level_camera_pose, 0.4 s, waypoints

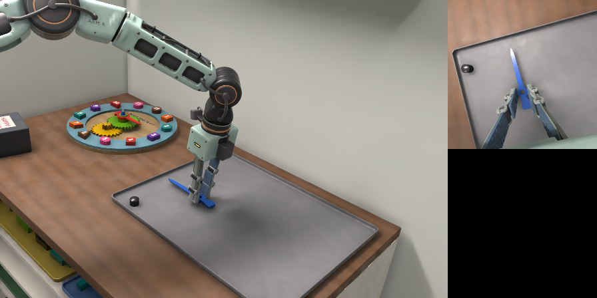R -9 605 931, -13 99 11, 68 1 74, 25. Base. Camera 639, 4 46 89, 100 -8 0
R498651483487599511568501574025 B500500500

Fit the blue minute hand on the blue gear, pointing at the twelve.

R479638511489598519593503536000
